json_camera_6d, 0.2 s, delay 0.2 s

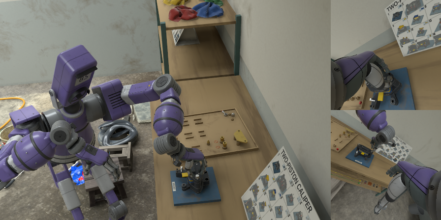R -229 229 1359, 8 83 56, 99 1 -16, 96, tips 15 -12 123, 21 106 124, 4 106 125, -13 107 122. L 125 253 1508, 13 81 57, -89 35 -30, 23, tips 14 -28 124, 24 -66 125, 6 -66 125, -10 -40 66. Base. Camera 2014, -7 -83 -55
{"right": {"position": [-0.229, 0.229, 1.359], "rotation": [0.142, -0.561, 0.815, 0.987, 0.014, -0.162], "gripper": 0.096, "thumb": [0.015, -0.012, 0.123], "index": [0.021, 0.106, 0.124], "middle": [0.004, 0.106, 0.125], "ring": [-0.013, 0.107, 0.122]}, "left": {"position": [0.125, 0.253, 1.508], "rotation": [0.441, 0.472, -0.763, -0.888, 0.351, -0.296], "gripper": 0.023, "thumb": [0.014, -0.028, 0.124], "index": [0.024, -0.066, 0.125], "middle": [0.006, -0.066, 0.125], "ring": [-0.010, -0.040, 0.066]}, "base": [0.000, 0.000, 0.000]}

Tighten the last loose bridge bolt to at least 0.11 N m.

{"right": {"position": [-0.229, 0.229, 1.359], "rotation": [0.142, -0.561, 0.815, 0.987, 0.014, -0.162], "gripper": 0.096, "thumb": [0.015, -0.012, 0.123], "index": [0.021, 0.106, 0.124], "middle": [0.004, 0.106, 0.125], "ring": [-0.013, 0.107, 0.122]}, "left": {"position": [0.127, 0.262, 1.518], "rotation": [0.440, 0.468, -0.766, -0.887, 0.357, -0.291], "gripper": 0.023, "thumb": [0.014, -0.028, 0.124], "index": [0.024, -0.065, 0.125], "middle": [0.006, -0.066, 0.125], "ring": [-0.010, -0.040, 0.067]}, "base": [0.000, 0.000, 0.000]}
